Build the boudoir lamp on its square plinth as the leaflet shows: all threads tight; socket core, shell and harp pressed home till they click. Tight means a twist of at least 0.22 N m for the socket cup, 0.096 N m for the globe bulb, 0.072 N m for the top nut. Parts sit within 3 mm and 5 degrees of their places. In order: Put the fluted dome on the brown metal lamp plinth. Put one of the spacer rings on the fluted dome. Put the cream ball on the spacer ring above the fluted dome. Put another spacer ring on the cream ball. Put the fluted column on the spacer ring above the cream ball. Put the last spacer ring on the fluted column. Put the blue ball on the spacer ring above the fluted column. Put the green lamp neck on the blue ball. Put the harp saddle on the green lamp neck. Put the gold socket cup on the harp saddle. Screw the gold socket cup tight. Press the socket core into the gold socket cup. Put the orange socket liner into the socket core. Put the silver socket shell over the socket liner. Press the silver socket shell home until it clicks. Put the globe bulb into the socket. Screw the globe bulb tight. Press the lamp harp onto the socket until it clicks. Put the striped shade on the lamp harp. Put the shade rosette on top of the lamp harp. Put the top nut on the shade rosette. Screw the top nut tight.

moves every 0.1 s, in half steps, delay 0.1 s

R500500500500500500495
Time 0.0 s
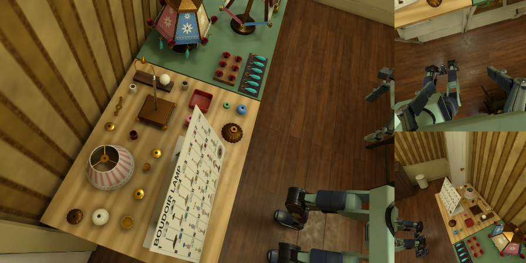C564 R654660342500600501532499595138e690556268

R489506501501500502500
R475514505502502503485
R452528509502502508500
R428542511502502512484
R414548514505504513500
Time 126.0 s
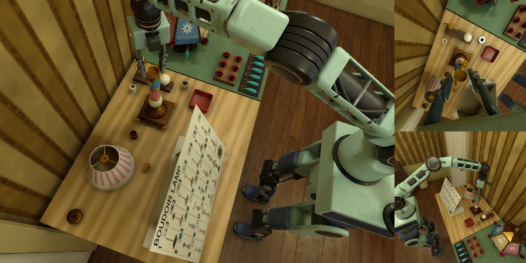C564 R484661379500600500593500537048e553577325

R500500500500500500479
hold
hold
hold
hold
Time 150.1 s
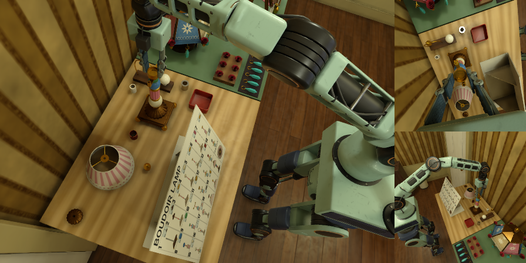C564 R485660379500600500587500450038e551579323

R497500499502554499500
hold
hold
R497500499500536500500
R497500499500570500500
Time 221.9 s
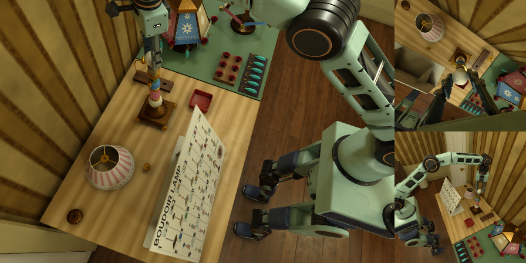C564 R485646379500600500462500593043e560569333

R501502497502608499500
R499502498501608497500
R500502500499606498500
R502502499502608499500
R501502497502610499500
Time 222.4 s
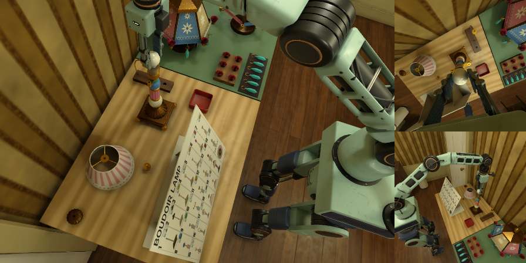C564 R485647379500600500568500573043e558571330

R501502497502608499500
R499502498502608499500e488510484
R499502498502608499500
R499502498499608498500
R499502498499606498500
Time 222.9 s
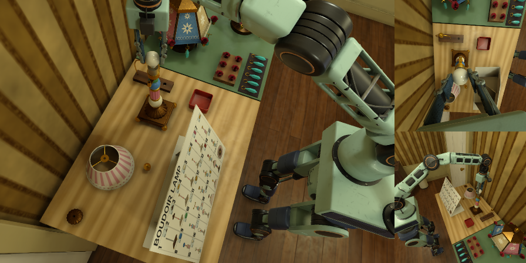C564 R485647379500600500598500478043e556573326

R499502498501608497500
R499502498502608499500
R499502498500608500500
R499502498500608500500e487512489
R499502498501606497500
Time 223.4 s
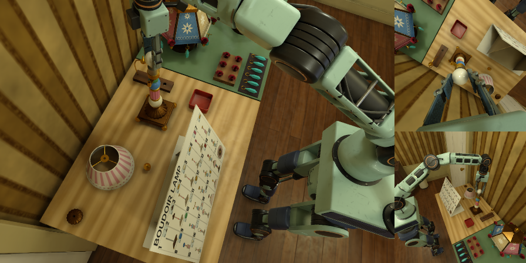C564 R485647379499600500540500408043e554574324

R499502498501610497500
R499500498500582500500
R499500498500540500500
R499500498500510500500
hold
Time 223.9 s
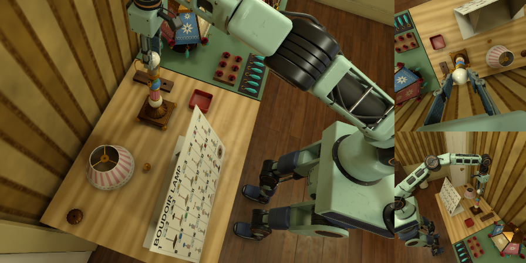C564 R485647379500600500464500407043e552577322

hold
R500500500500498500510
hold
hold
hold
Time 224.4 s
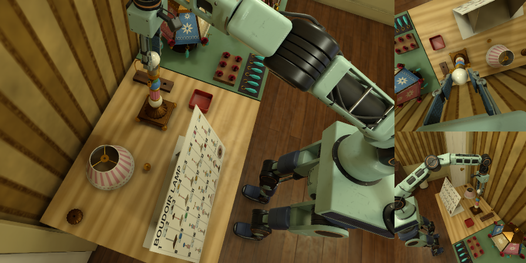C564 R485647379500600500463500407052e552577322

R501500502500474500500
R500500500500432500500
R500500500498402501500
R500500500498390501500
R501500502500392500500e505494504
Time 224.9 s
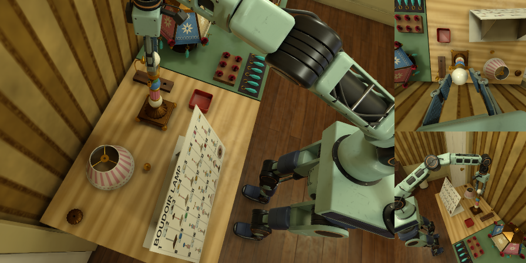C564 R485647379500600500517500401053e554575324

R500500500500392500500
R499500498498390501500
R501500502498392501500
R501500502500392500500
R500500500500392500500
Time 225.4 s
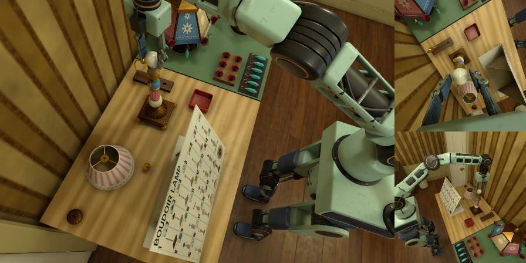C564 R485647379500600500589500455053e555573326

R499500498498390501500
R500500500498390501500
R500500500500392500500e506496506
R500500500500394500500
R500500500498392501500
